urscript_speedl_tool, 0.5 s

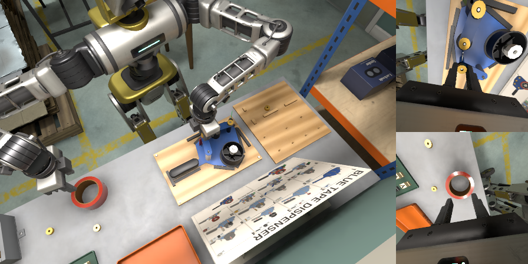R -393 655 187, 0 100 0, -36 0 93, 44. L -3 719 363, -1 100 -1, 48 0 -88, 21. Base. Camera 1659, -3 89 46, 100 3 0

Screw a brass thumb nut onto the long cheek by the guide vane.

speedl(in_tool([0.000, 0.000, 0.000, 0.00, 0.00, 0.00]), a=5) # right
rq_move(153) # right
speedl(in_tool([0.000, 0.001, 0.002, 0.00, 0.00, 2.18]), a=5) # left
rq_move(221) # left
set_base([0.000, 0.000, 0.000])
